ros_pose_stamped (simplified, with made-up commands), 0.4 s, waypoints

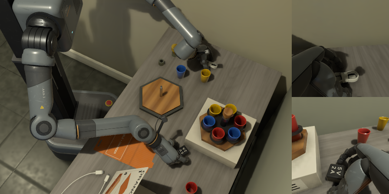R 585 -417 18, 47 36 -81, 52 -85 -8, 40, tips 17 7 124, 27 85 126, 6 44 75, -13 40 66. L 699 47 16, 49 -17 -86, -16 -98 10, 35, tips 17 -11 124, 27 -81 125, 6 -44 75, -13 -40 66. Camera 517 -943 1307, -6 51 -86, 100 9 -2
right_pose: {position: {x: 0.5847, y: -0.4168, z: 0.0184}, orientation: {x: -0.918, y: -0.245, z: -0.289, w: 0.119}}
right_gripper: {position: 0.0405}
right_thumb: {thumb_x: 0.0169, thumb_y: 0.0074, thumb_z: 0.1238}
right_index: {index_x: 0.0270, index_y: 0.0849, index_z: 0.1256}
right_middle: {middle_x: 0.0056, middle_y: 0.0438, middle_z: 0.0748}
right_ring: {ring_x: -0.0131, ring_y: 0.0403, ring_z: 0.0664}
left_pose: {position: {x: 0.6986, y: 0.0465, z: 0.0157}, orientation: {x: 0.961, y: -0.062, z: 0.259, w: 0.070}}
left_gripper: {position: 0.0349}
left_thumb: {thumb_x: 0.0172, thumb_y: -0.0111, thumb_z: 0.1238}
left_index: {index_x: 0.0267, index_y: -0.0812, index_z: 0.1252}
left_middle: {middle_x: 0.0056, middle_y: -0.0438, middle_z: 0.0754}
left_ring: {ring_x: -0.0131, ring_y: -0.0402, ring_z: 0.0664}

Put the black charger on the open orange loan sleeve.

right_pose: {position: {x: 0.5891, y: -0.4150, z: 0.0060}, orientation: {x: -0.918, y: -0.245, z: -0.289, w: 0.119}}
right_gripper: {position: 0.0414}
right_thumb: {thumb_x: 0.0170, thumb_y: 0.0071, thumb_z: 0.1238}
right_index: {index_x: 0.0270, index_y: 0.0869, index_z: 0.1256}
right_middle: {middle_x: 0.0056, middle_y: 0.0438, middle_z: 0.0750}
right_ring: {ring_x: -0.0131, ring_y: 0.0403, ring_z: 0.0665}
left_pose: {position: {x: 0.7028, y: 0.0453, z: 0.0043}, orientation: {x: 0.962, y: -0.062, z: 0.258, w: 0.070}}
left_gripper: {position: 0.0348}
left_thumb: {thumb_x: 0.0171, thumb_y: -0.0110, thumb_z: 0.1238}
left_index: {index_x: 0.0267, index_y: -0.0811, index_z: 0.1244}
left_middle: {middle_x: 0.0056, middle_y: -0.0440, middle_z: 0.0757}
left_ring: {ring_x: -0.0131, ring_y: -0.0402, ring_z: 0.0663}
